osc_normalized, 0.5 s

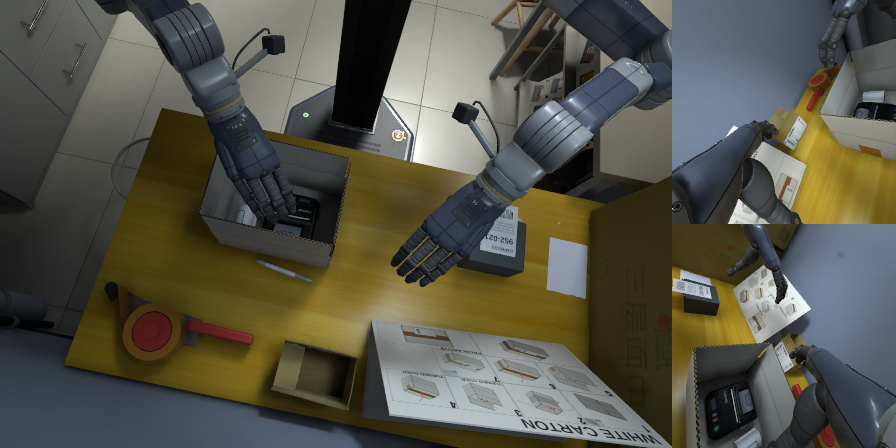R 511 -111 1009, 4 8 -100, 73 68 8, 96, tips 15 -27 114, 21 121 114, 4 122 116, -12 122 112, -28 116 93. L 553 168 1010, 6 -4 -100, -82 57 -7, 96, tips 15 25 115, 21 -120 114, 4 -123 115, -13 -124 110, -29 -120 89. Base. Camera 765 13 1645, -30 1 -95, -21 98 7

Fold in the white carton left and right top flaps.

[0.064, -0.086, 0.018, -0.009, -0.029, -0.556, -0.99, 0.000, 0.000, 0.000, 0.000, 0.000, 0.000, 0.000, 0.000, 0.000, 0.000, 0.000, 0.000, 0.000, 0.000, 0.000, 0.263, -0.435, 0.019, -0.022, -0.036, -0.044, -1.00, 0.000, 0.000, 0.000, 0.000, 0.000, 0.000, 0.000, 0.000, 0.000, 0.000, 0.000, 0.000, 0.000, 0.000, 0.000, 0.000, 0.000, 0.000]
